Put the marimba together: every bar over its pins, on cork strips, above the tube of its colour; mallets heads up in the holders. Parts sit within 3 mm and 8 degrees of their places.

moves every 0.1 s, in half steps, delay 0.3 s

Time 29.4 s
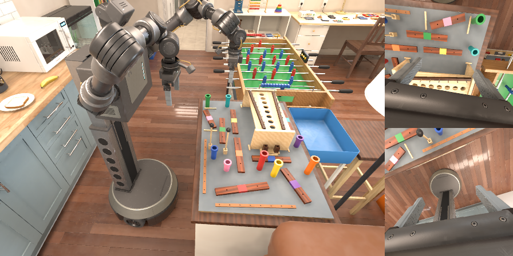C542 R479621434500600500480500402110e452548376 L552637506500600500520500598110e505559549

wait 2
L497504496497504501500
L493512492493510505500
L492518486486516508500
L487522482481520510500
L483526477476526510500e521536541
L479528472471532511500e525548550
L476528469464536512500e525556557
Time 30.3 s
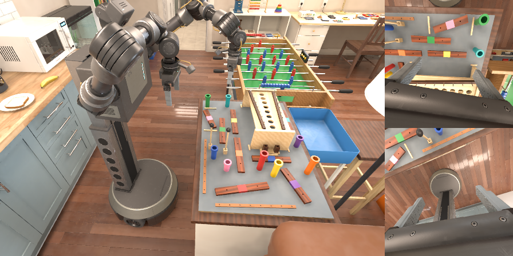C542 R479621434500600500480500402110e452548376 L550640504495600492530510595110e507562553

L475524470457538508500e522560567
L476518473451538505500e517570576
L477510480446536502500e513580583
L479502488444534498500e506584588
L486496501439530494500e498592595
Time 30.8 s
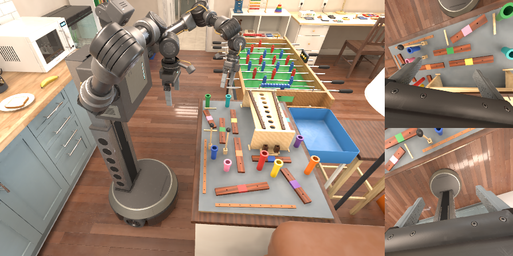C542 R479621434500600500480500402110e452548376 L545646497482593467553538576110e512573564

L492494518440524489500e486598604
L499492538441516483500e471602610
L505490557444508478500e455598610
L510490577448500474500e441596611
L511490595453494469500e422588608
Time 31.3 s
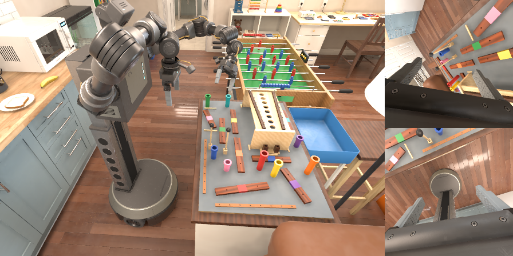C542 R479621434500600500480500402110e452548376 L541646498472565429573563528110e511600593

L512490614460488464500e409574607
L509488628469484457500e391556602
L502484636478482453500e382534592
L494478643487480449500e372508587
L486472645497480448500e369488576
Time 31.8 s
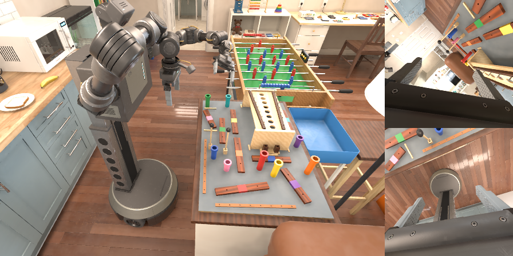C542 R479621434500600500480500402110e452548376 L544644521490540409587549511110e496618615

L475466639508482449500e371470559
L467468630519482453500
L461474620528484465500e381426532
L455486610535484483500e399416517
L450502603539484499500e414398503
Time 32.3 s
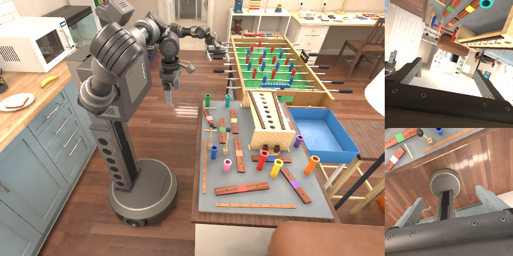C542 R479621435500600500480500402110e452548376 L540636561524534409596502527110e457615639

L446516593541480516500e429398492
L443526590541476530500e444390481
L440528588540472538500e462390470
L438526582540472543500e477392462
L438520575540470543500e490396456
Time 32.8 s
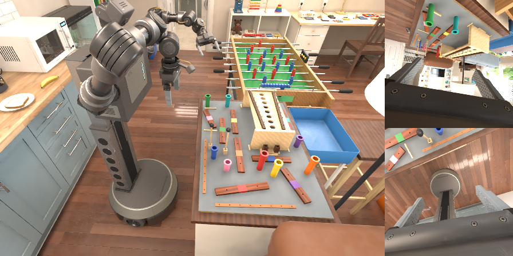C542 R479621434500600500480500402110e452548376 L527637587536563431591492540110e435590640

L442510568537470541500e502402451
L445502561537472537500
L450496552534476533500
L458490543532480529500
L464486535529482525500
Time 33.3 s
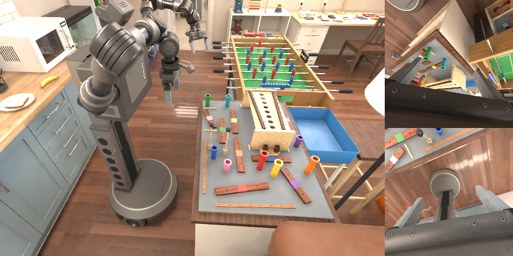C542 R479621434500600500480500402110e452548376 L514641605523590462579505561110e432569631

L470486529527486522500
L477486521523488517500
L482488515518490512500
L487490511514494508500
L491494509510496506500
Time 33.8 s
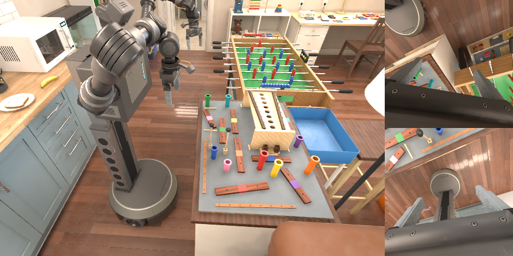C542 R479621434500600500480500402110e452548376 L504639615506599490567503574110e437552619

hold
hold
L500500500
B500500496
B500500489
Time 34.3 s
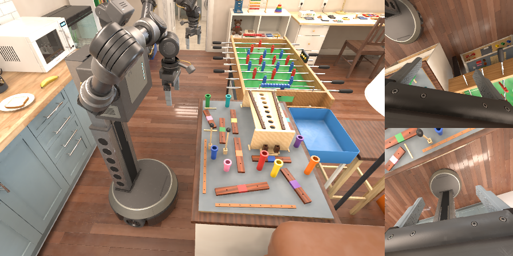C542 R479621434500600500480500402110e452548376 L502637617500600500564500577110e440547613

B500500480
B500500472
R499500497 L502498497 B500500464
B500500457
B500500450
R499500497 B500500444
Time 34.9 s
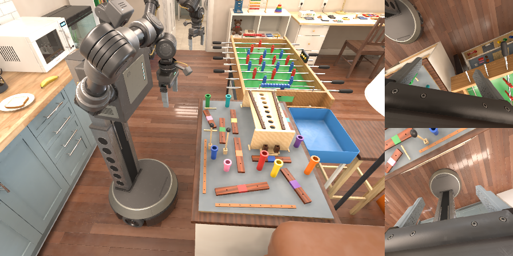C542 R475621429500600500473500404110e443548372 L510637610500600500569500572110e450547609

L501500498 B500500437
B500500433
R498500499 B500500428
B500500424
L498498499 B500500422
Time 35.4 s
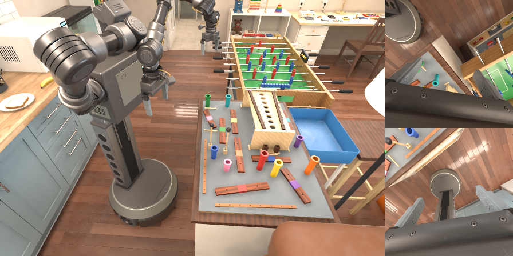C542 R461621414500600500453500411110e416548365 L534637583500600500583500556110e476547595

B500500420
B500500417
R498500499 B500500417
B500500419
B500500421
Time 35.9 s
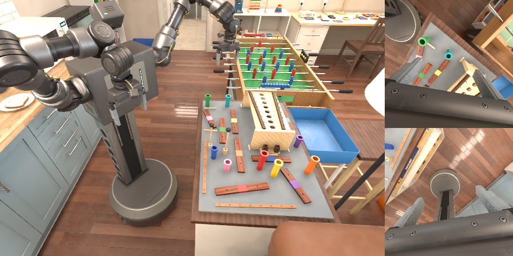C542 R439621400500600500432500427110e386548364 L554637544500600500594500533110e499547573

B500500423
B500500427
B500500429
B500500436
B500500441
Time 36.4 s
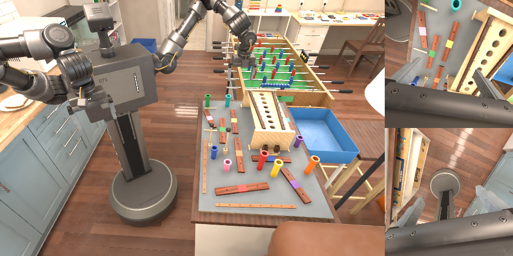C542 R410621392500600500413500451110e349548374 L563637495500600500600500503110e520547539

B500500447
B500500454
R502500501 L501500503 B500500462
B500500469
B500500477
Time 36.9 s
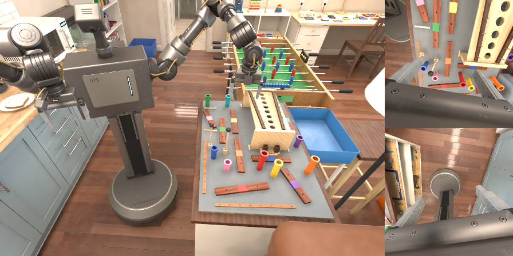C542 R387621392500600500404500473110e323548389 L560637455500600500598500479110e529547508

R502498501 B500500485
L501500503
hold
R502500501 L501500503
hold
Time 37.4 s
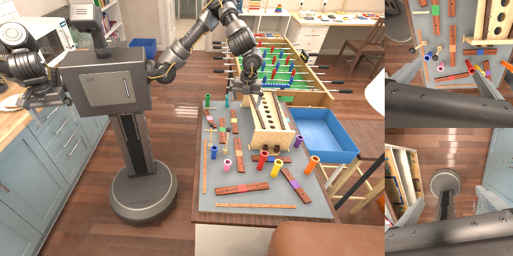C542 R377621394500600500401500484110e313548398 L556637438500600500595500468110e530547494

hold
hold
L500488500
L497480498e499500506
L482490492e512512507
